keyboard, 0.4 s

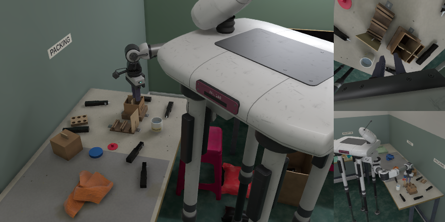R -155 773 1221, 0 100 1, -51 0 86, 24. Base. Camera 915, -1 57 82, 100 2 0

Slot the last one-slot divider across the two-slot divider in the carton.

> s31 q15
